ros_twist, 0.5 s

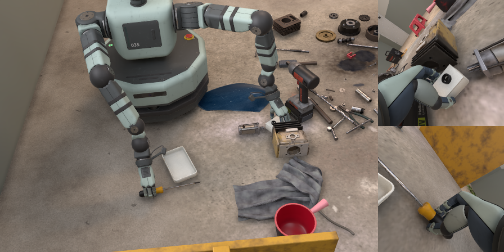R 624 -11 17, 16 2 -99, 98 11 16, 22, tips 12 11 105, 18 45 106, 3 46 105, -11 46 103. L 314 537 19, 0 0 -100, -85 -53 0, 43, tips 13 -12 104, 18 -67 105, 3 -68 105, -11 -67 103. Camera 1550 200 1323, -70 -3 -72, 5 99 -9

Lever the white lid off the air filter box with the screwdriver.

right_twist: {linear: {x: 0.001, y: -0.001, z: -0.003}, angular: {x: 0.00, y: 0.00, z: 0.00}}
right_gripper: {position: 0.004}
right_thumb: {thumb_x: 0.004, thumb_y: 0.049, thumb_z: -0.014}
right_index: {index_x: -0.004, index_y: -0.036, index_z: -0.014}
right_middle: {middle_x: 0.000, middle_y: -0.007, middle_z: -0.007}
right_ring: {ring_x: 0.002, ring_y: -0.010, ring_z: -0.001}
left_twist: {linear: {x: 0.000, y: 0.000, z: 0.000}, angular: {x: 0.00, y: 0.00, z: 0.00}}
left_gripper: {position: 0.028}
left_thumb: {thumb_x: 0.001, thumb_y: -0.003, thumb_z: 0.000}
left_index: {index_x: 0.000, index_y: 0.006, index_z: 0.000}
left_middle: {middle_x: 0.000, middle_y: 0.005, middle_z: 0.000}
left_ring: {ring_x: 0.000, ring_y: 0.000, ring_z: 0.000}
